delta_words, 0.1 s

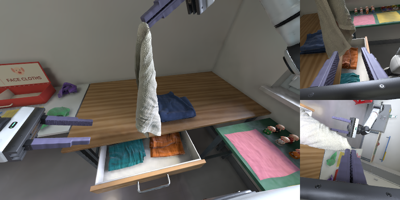R -5 18 307, -78 53 -33, -49 -85 -21, 2. L -202 289 172, 86 44 26, 28 1 -96, 56. Base. Head -12 42. Camera 1369, 0 67 74, 100 0 0

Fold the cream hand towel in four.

R left 3 away 4 cw 4 close 2 L left 2 down 8 away 5 ccw 2 open 1 E501500
